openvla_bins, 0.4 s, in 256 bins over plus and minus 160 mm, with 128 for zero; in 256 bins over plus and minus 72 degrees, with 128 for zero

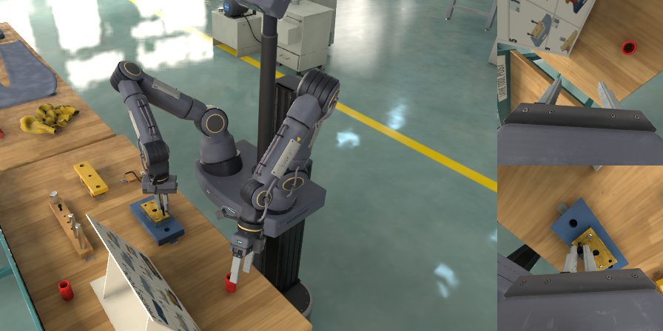R -297 140 1493, -2 81 58, -100 1 -5, 11. L -20 287 1158, -18 96 21, 40 -12 91, 70. Base. Camera 1087, 2 -81 -58

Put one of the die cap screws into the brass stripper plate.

128 142 139 128 128 128 0 128 128 128 128 128 128 162 128 128 128
